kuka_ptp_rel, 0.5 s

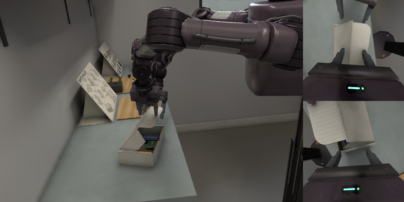R joints 99 45 -126 95 -35 16 64, 525 -148 971, 9 45 -89, 98 -19 1, 80. L joints 103 16 -113 88 -55 15 75, 513 -25 1046, 3 -26 -96, -100 1 -3, 56. Torso joints 847. Base. Camera 267 874 1476, 23 -90 -38, -97 -21 -8

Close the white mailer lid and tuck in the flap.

R: PTP_REL {A1 -6.45, A2 -5.99, A3 2.26, A4 -9.92, A5 -2.08, A6 4.52, A7 -11.60}
L: PTP_REL {A1 -0.08, A2 -0.02, A3 -0.03, A4 0.07, A5 0.06, A6 -0.14, A7 0.06}
L: GRIP(55.8)
SET_torso({t1 1.0})
